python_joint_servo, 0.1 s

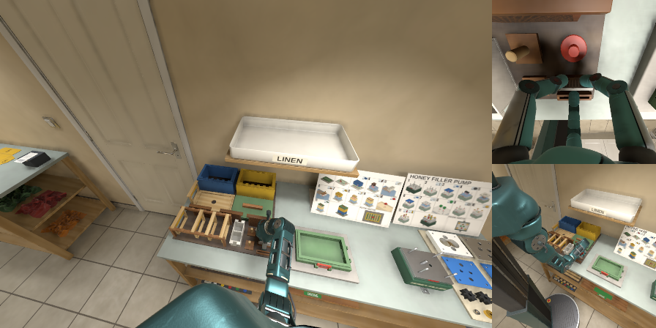R joints -39 14 79 37 -77 112, 359 305 898, 0 0 -100, 23 -97 0, 22, tips 0 -20 153, 17 10 152, -17 10 153. Torso joints 839. Base. Head 55 42. Camera 78 69 1741, 43 61 -67, 82 -57 0
arm.servo_j([-0.673, 0.241, 1.381, 0.643, -1.338, 1.947])
arm.gripper.move(0.022)
arm.move_thumb(0.000, -0.020, 0.153)
arm.move_index(0.017, 0.010, 0.152)
arm.move_middle(-0.017, 0.010, 0.153)
torso.move(0.839)
base.move(0.000, 0.000, 0.000)
head.move(0.959, 0.732)

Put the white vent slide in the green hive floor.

arm.servo_j([-0.672, 0.241, 1.383, 0.643, -1.339, 1.947])
arm.gripper.move(0.016)
arm.move_thumb(0.000, -0.015, 0.153)
arm.move_index(0.014, 0.008, 0.152)
arm.move_middle(-0.013, 0.007, 0.153)
